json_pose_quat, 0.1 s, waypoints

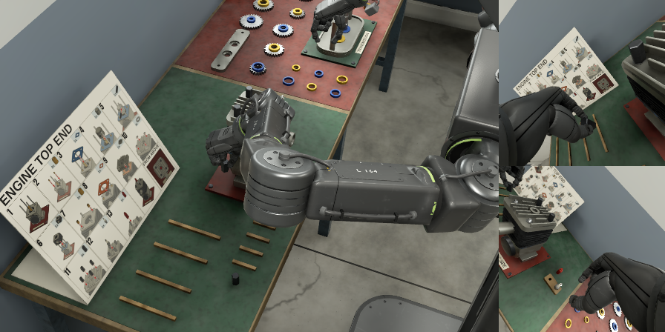R 454 -288 1072, 0 0 -100, 97 26 0, 15, tips 13 20 104, 13 58 105, 5 37 62, -8 34 55, -18 33 50. L 543 107 995, 1 -1 -100, -99 -14 -1, 3, tips 13 -27 105, 13 -49 106, 5 -37 52, -9 -36 47, -18 -36 43. Base. Camera 150 930 1954, 26 -63 -73, -92 -38 1
{"right": {"position": [0.454, -0.288, 1.072], "rotation": [0.001, -0.609, -0.793, 0.000], "gripper": 0.015, "thumb": [0.013, 0.020, 0.104], "index": [0.013, 0.058, 0.105], "middle": [0.005, 0.037, 0.062], "ring": [-0.008, 0.034, 0.055], "little": [-0.018, 0.033, 0.050]}, "left": {"position": [0.543, 0.107, 0.995], "rotation": [0.001, -0.754, 0.657, -0.005], "gripper": 0.003, "thumb": [0.013, -0.027, 0.105], "index": [0.013, -0.049, 0.106], "middle": [0.005, -0.037, 0.052], "ring": [-0.009, -0.036, 0.047], "little": [-0.018, -0.036, 0.043]}, "base": [0.000, 0.000, 0.000]}

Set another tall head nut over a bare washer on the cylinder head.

{"right": {"position": [0.454, -0.289, 1.072], "rotation": [-0.001, -0.612, -0.791, -0.001], "thumb": [0.012, 0.020, 0.104], "index": [0.012, 0.058, 0.105]}, "left": {"position": [0.514, 0.030, 1.041], "rotation": [0.002, -0.817, 0.576, 0.000], "gripper": 0.000, "thumb": [0.014, -0.038, 0.101], "index": [0.015, -0.038, 0.102], "ring": [-0.009, -0.036, 0.046], "little": [-0.018, -0.035, 0.043]}, "base": [-0.001, 0.000, 0.000]}
